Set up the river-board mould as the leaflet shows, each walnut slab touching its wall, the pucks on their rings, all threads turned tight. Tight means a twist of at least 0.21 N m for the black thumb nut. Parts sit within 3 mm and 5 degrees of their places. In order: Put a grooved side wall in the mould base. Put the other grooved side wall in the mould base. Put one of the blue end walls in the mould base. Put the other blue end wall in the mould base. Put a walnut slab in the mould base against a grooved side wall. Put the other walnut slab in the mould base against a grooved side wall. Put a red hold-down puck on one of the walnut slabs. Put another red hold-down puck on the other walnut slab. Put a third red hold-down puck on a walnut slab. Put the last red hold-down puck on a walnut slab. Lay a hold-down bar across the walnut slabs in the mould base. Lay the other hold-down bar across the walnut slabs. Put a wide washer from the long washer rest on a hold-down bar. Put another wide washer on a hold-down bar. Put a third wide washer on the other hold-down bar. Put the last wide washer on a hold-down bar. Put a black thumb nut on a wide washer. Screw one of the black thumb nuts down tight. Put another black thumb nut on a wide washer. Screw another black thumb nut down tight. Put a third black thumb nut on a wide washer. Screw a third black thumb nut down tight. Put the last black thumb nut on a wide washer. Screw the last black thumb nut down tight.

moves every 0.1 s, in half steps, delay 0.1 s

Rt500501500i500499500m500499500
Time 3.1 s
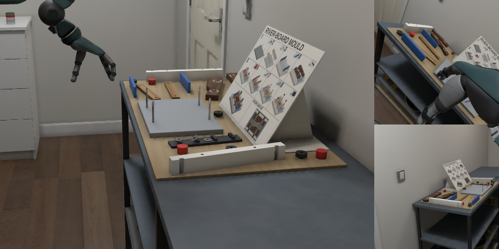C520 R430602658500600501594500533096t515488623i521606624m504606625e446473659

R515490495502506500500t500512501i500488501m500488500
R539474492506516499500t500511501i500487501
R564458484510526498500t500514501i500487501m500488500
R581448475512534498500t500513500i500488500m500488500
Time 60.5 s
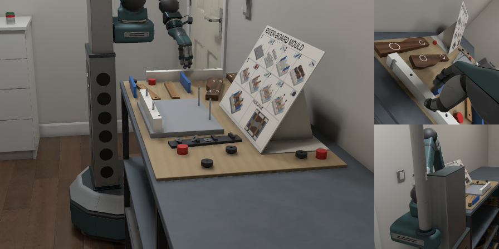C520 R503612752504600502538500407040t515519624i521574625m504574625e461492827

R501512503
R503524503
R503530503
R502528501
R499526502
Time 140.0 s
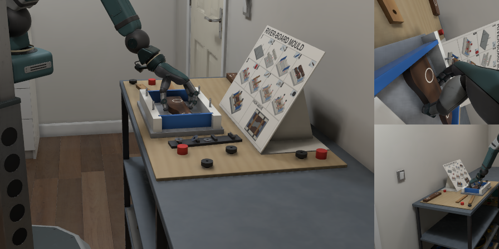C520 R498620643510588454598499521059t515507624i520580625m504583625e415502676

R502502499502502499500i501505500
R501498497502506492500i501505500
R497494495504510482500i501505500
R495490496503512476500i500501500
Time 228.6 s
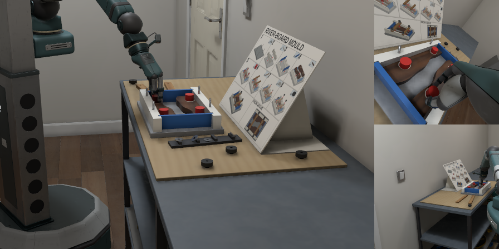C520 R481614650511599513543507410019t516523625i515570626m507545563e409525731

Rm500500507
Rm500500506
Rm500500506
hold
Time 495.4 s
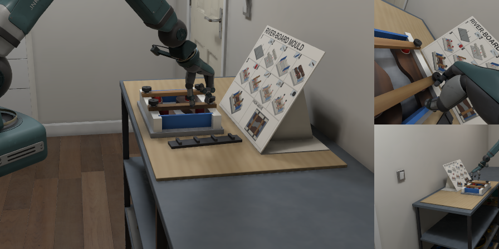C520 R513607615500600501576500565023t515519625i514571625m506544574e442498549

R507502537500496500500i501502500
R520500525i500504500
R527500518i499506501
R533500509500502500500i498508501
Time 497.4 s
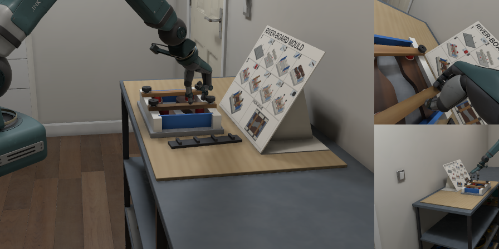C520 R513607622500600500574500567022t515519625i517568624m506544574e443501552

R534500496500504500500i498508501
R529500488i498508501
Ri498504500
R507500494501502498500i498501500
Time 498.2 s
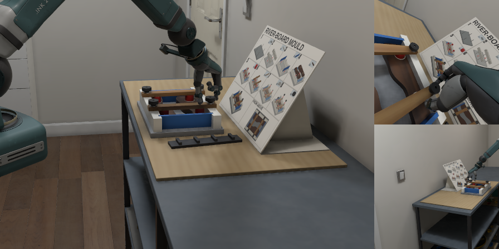C520 R520607622500600500576500565027t515519625i514579626m506544574e446503553

R504500474500504500500i501496499
R495502470500504500500i501495499
R483500472i501494499
R475500477
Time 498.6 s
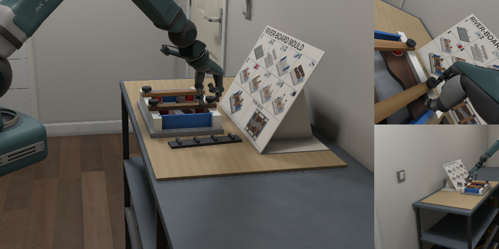C520 R520607617500600500577499564027t515519625i514578625m506544574e446502551

R468500487499498502500i501493499
R464500503500494500500
R468500520500492500500i501494500
R477502532500492500500
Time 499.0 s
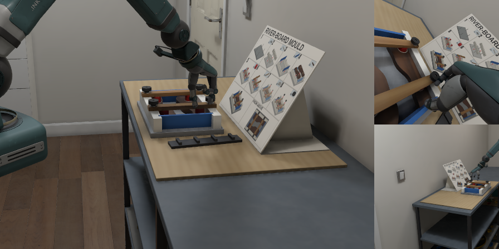C520 R515607614500600501577499564024t515519625i514572624m506544574e443499549

R491502537499494502500i501501501
R507502537i501504501
R518502531i501507501
R528502522i500509501
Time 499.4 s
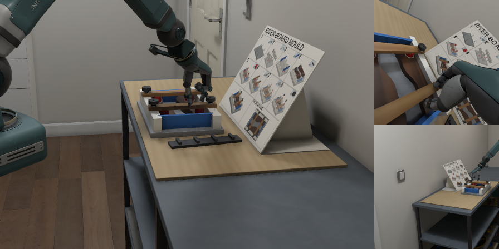C520 R513607620500600500574500567021t515519625i516566624m506544574e442500551

R533502509500502500500i499510501
R534500496500504500500i498510501
R529500482500506500500i498509501
R523500470500506500500i498504500
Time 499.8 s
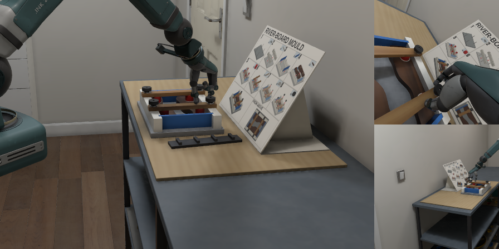C520 R518607623500600500575500566025t515519625i517575626m506544574e445503553

R509500467i498500500
R497500469501504498500i498497500
R485500472i499496500
R477500478i500494499
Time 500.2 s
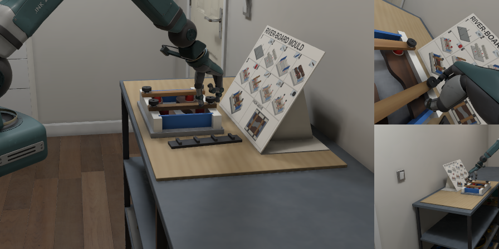C520 R520607617500600500577500564028t515519625i514580626m506544574e446502551

R477500482i501494499
R483498483i502493499
R502498490499502502500
R526498504i501499500
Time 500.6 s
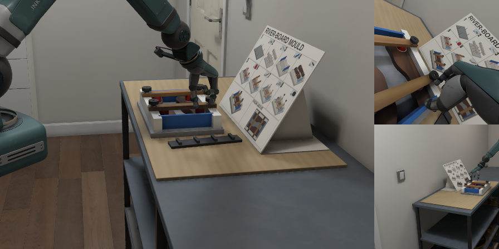C520 R516607613501600500578499563025t515519625i514574625m506544574e443499548

R539500522
R534500533i500501501
R518500542501496498500t501503499i500499500
R499502545501494498500t501507499i500494499m500500498
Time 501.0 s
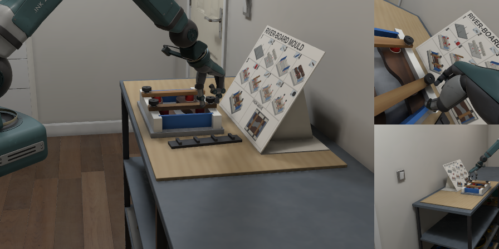C520 R522607616500600500578500562025t515519625i515574625m506544574e447502551

R491500537500494500500t500501500i500499500m500500501
R494500519i500501500m500500501
Ri500503501
hold
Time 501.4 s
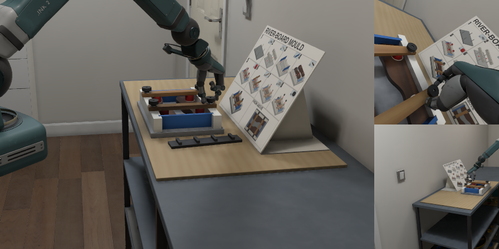C520 R522607623500600500576500565021t515522624i515572625m506544574e447505554

hold
Rt500505500i500494500
hold
Rt500505500i500494500
Rt500505500i500494500
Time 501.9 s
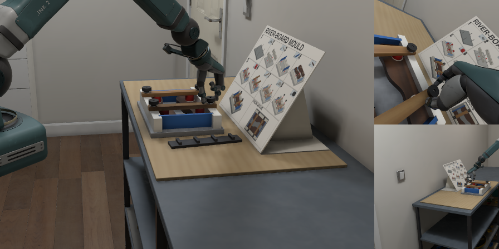C520 R522607623500600500576500565018t515524624i515570626m506544575e447505554

Rt500504500i500494500
Rt500504500i500499499
Rt500502499i500495498m500500499
Rt500506498i501491497m500500497
Rt500507498i501489498
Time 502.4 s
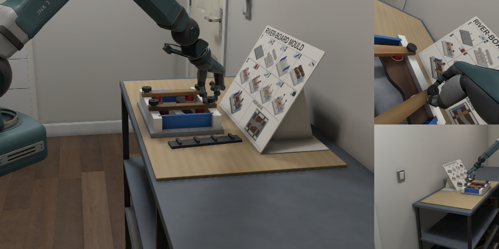C520 R522607623500600500576500565013t515527625i515567626m506544575e447505554

Rm500500497
Rm500500497
Rm500500497
Rm500500497
hold
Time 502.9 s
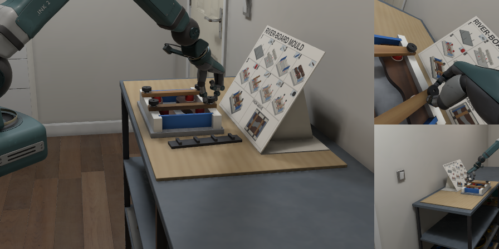C520 R522607623500600500576500565012t515528624i515566626m507544569e447505554

Rm500500497
hold
Rm500500497
hold
Rm500500497
hold
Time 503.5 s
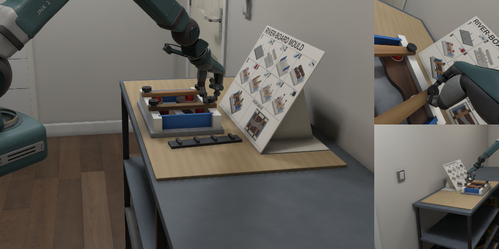C520 R522607623500600500576500565012t515528624i515566626m507544565e447505554

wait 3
Rt500504499i500496499m500500501
Rt500496500i500504500m500500502
Rt498495500i502505500m500500503
Rt493497500i508502500m500500503
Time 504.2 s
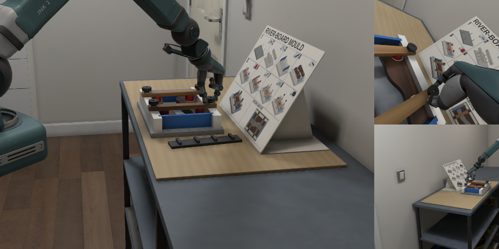C520 R522607623500600500576500565015t515526624i515568626m507544564e447505554

Rt487502500i513498500m500500503
Rt484507500i514493500
Rt489508500i510492500m500500502
Rt497509500i503492499
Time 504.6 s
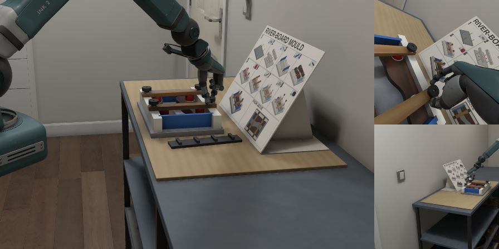C520 R522607623500600500576500565014t503526624i527567626m507544567e447505554

Rt505510499i497491498
Rt508510499i494490498m500500501
Rt508505500i495493499
Ri495494498
